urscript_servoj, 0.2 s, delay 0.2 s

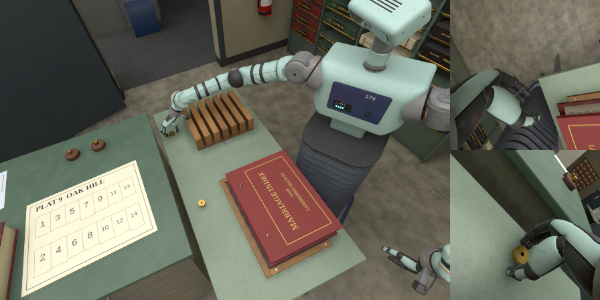R joints 10 68 5 51 86 -53 7, 402 -738 836, 0 0 -100, 87 -50 0, 44, tips 13 11 105, 18 67 105, 3 67 105. L joints 90 72 -87 86 153 -105 151, 486 261 1009, -20 -76 -62, 18 -65 74, 30, tips 12 -18 104, 17 -60 105, 3 -60 105. Torso joints 260. Base. Camera 860 62 1736, -45 -43 -78, -60 80 -9
servoj([0.1671, 1.1808, 0.0805, 0.8911, 1.4987, -0.9189, 0.1216]) # right
rq_move(116) # right
set_thumb([0.013, 0.011, 0.105]) # right
set_index([0.018, 0.067, 0.105]) # right
set_middle([0.003, 0.067, 0.105]) # right
servoj([1.5722, 1.2597, -1.5122, 1.4937, 2.6778, -1.8261, 2.6344]) # left
rq_move(161) # left
set_thumb([0.012, -0.018, 0.104]) # left
set_index([0.017, -0.060, 0.105]) # left
set_middle([0.003, -0.060, 0.105]) # left
set_torso([0.260])
set_base([0.000, 0.000, 0.0000])

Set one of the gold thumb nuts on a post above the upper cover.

servoj([0.1721, 1.1789, 0.0782, 0.8863, 1.4958, -0.9169, 0.1196]) # right
rq_move(138) # right
set_thumb([0.013, 0.016, 0.105]) # right
set_index([0.018, 0.063, 0.105]) # right
set_middle([0.003, 0.063, 0.105]) # right
servoj([1.5718, 1.2592, -1.5122, 1.4929, 2.6779, -1.8262, 2.6341]) # left
set_middle([0.004, -0.061, 0.105]) # left
set_base([0.000, 0.000, 0.0005])
